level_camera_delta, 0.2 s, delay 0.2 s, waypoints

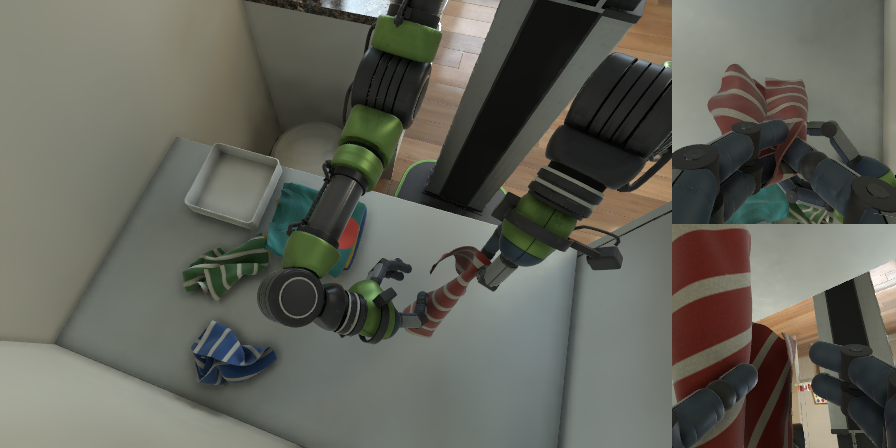R 97 603 127, 62 64 45, -59 0 81, 34, tips 0 -26 145, 12 25 146, -12 25 146. L 179 469 118, -12 98 -17, -57 -21 -80, 0, tips 0 6 146, 12 -6 147, -12 -3 147. Base. Camera 831, -5 93 37, 100 5 0

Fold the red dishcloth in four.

R506495496500494500501t500500500i500500500m500500500 L500500498500503500500t500469480i500525486m500523487 B500500500
